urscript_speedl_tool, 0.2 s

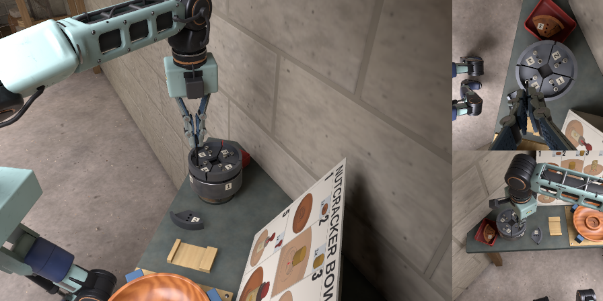R -74 485 653, -1 100 2, 97 1 22, 4. Base. Camera 674, -1 62 78, 100 1 0

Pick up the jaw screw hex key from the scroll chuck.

speedl(in_tool([0.014, 0.001, -0.050, 0.01, -0.05, -0.18]), a=5)
rq_move(255)
set_base([0.000, 0.000, 0.00])
